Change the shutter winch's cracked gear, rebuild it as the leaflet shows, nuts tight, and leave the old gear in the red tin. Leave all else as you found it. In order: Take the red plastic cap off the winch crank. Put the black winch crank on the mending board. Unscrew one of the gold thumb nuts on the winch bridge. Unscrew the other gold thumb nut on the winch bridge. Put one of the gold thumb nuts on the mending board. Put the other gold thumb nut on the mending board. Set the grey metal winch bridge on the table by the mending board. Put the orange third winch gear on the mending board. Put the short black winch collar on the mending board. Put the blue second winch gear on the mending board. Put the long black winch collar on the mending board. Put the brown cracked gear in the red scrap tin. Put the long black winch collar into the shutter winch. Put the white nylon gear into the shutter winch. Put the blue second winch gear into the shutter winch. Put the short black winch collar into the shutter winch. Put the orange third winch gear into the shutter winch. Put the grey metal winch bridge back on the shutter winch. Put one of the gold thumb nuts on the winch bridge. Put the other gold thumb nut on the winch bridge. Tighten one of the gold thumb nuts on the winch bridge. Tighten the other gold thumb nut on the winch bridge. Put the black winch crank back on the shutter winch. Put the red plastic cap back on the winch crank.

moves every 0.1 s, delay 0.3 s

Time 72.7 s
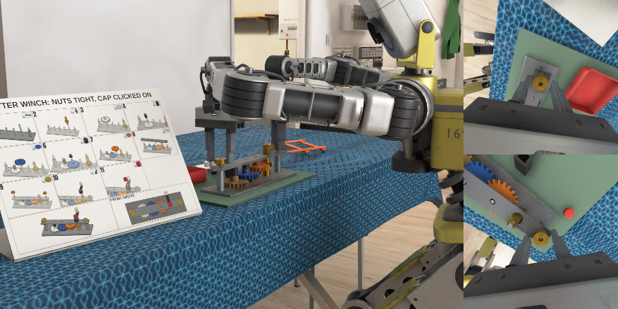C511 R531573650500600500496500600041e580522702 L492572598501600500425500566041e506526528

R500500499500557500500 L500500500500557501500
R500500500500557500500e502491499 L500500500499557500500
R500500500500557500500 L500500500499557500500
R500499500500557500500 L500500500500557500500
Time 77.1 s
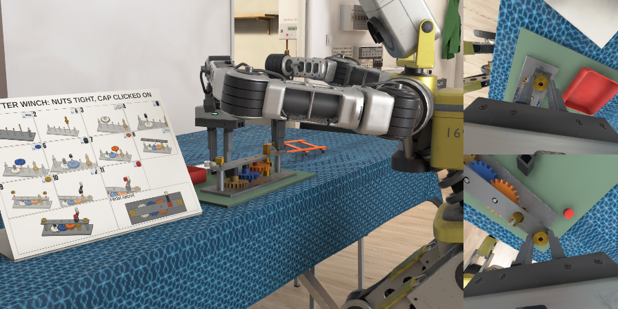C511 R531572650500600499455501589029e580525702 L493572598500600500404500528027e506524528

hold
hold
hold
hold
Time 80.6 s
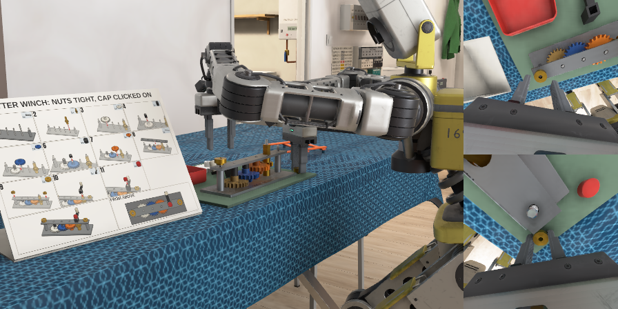C511 R546590654500600500459500591030e591533710 L493564598500600500594500535040e505527530

L500514500
L500511499
L500507500
L500504500
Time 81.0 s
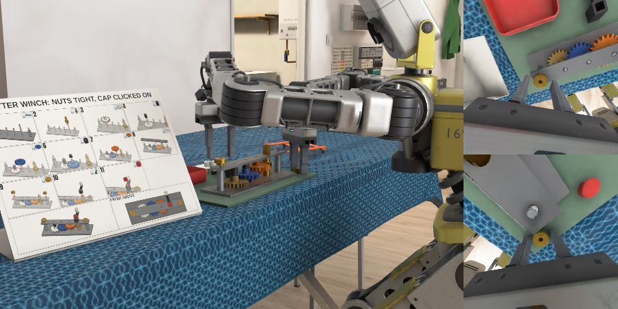C511 R546590654500600499459500591041e591534710 L493571598500600500593500536040e505530529

hold
hold
L500500500500500500460
hold
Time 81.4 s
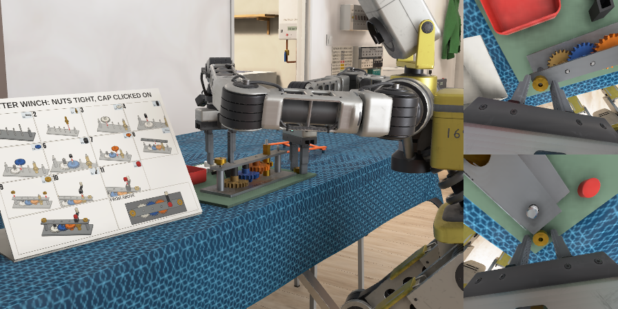C511 R546590654500600500459500591041e591534710 L493573598500600500593500536040e505531528

hold
hold
L500499500500496500500
L500499500500477500500
L500498500500456500500e500496501
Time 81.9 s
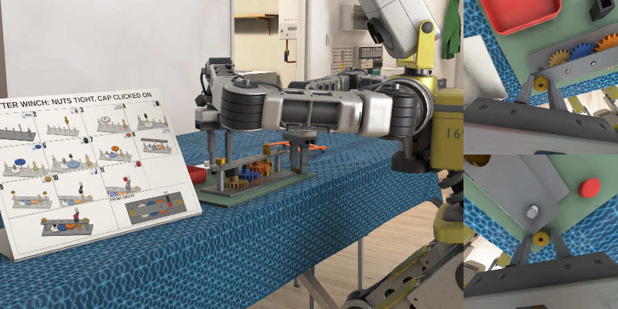C511 R546590654500600500459500591041e591534710 L493573598500600500593500536029e505531528

L500497500500445500500
L500497500500447500500
L500497500500465500500
hold
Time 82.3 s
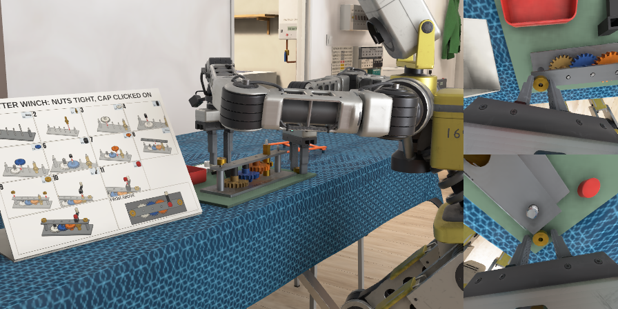C511 R545590654500600500459500591041e591533710 L493573598500600500570500571027e505530528

hold
hold
L500497500
L500492500e501492499
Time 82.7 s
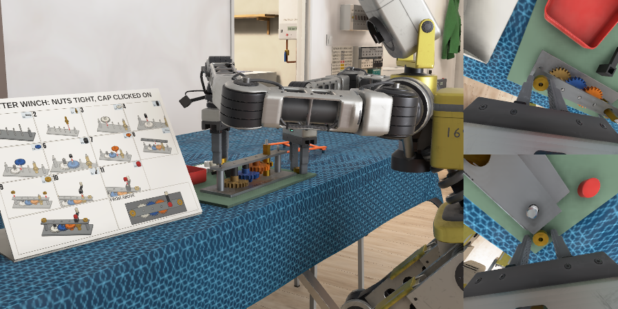C511 R546590654500600500459500591041e591533710 L493572598500600500536500593029e505530529

L500486500
L500483504
L498488519
L497496536
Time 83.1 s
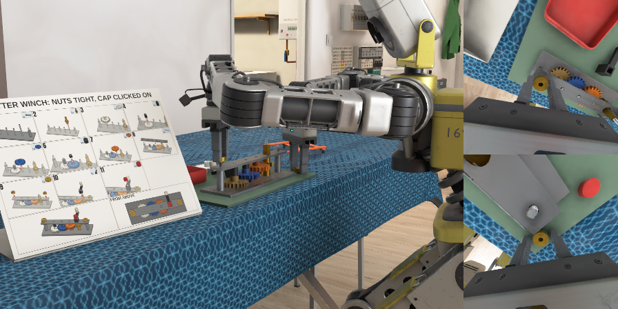C511 R546590654500600500459500591041e591533710 L493570598500600500537500593029e506528529

L496507547
L495516549500499501500
L495527545
L496535538501500501500
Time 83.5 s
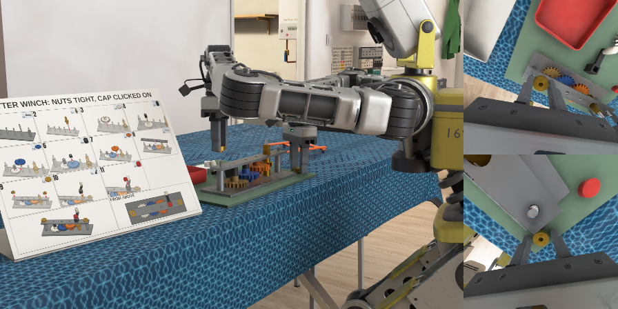C511 R546590654500600500459500591041e591533710 L492566608501600500537500593029e505526542

L498540525
L499539513e501516511
L499530505
L499519501
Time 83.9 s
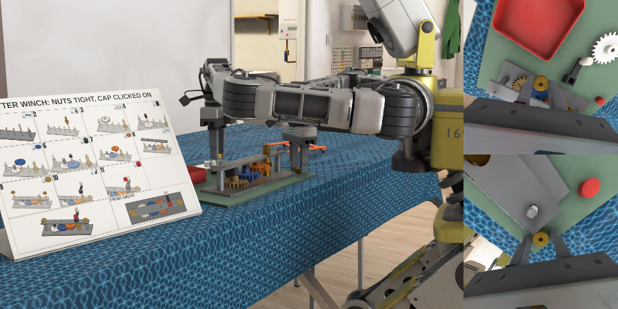C511 R546590654500600500459500591041e591533710 L490578626500600500536500593029e506532557

L500511500
L500505500
L500503500
hold
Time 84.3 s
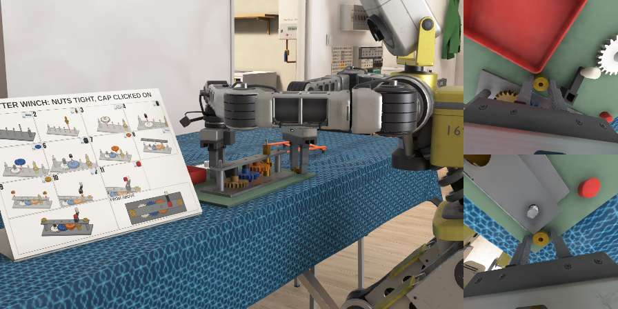C511 R546590654500600500459500591041e591533710 L489589628500600500536500593029e506536558

hold
L500501499500500500512
hold
hold
hold
